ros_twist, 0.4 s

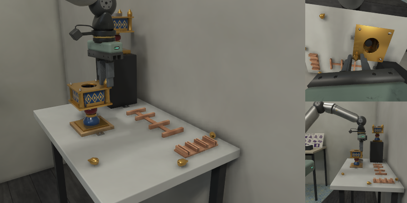R 562 131 155, 0 0 -100, -20 98 0, 25. Base. Camera 230 -583 357, 55 77 -32, 82 -57 1

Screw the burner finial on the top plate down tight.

twist: {linear: {x: -0.001, y: 0.000, z: -0.001}, angular: {x: 0.00, y: 0.00, z: 1.90}}
gripper: {position: 0.025}
cmd_vel: {linear: {x: 0.000, y: 0.000}, angular: {z: 0.000}}
